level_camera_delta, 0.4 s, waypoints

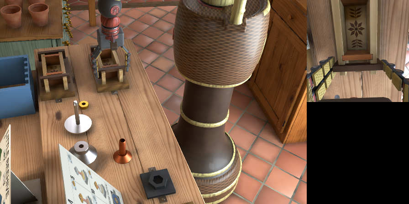R -122 865 1151, 0 100 1, 96 0 28, 107. Base. Camera 941, 3 66 75, 100 -5 0

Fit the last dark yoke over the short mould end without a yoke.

R500501499500500500519 B500500500
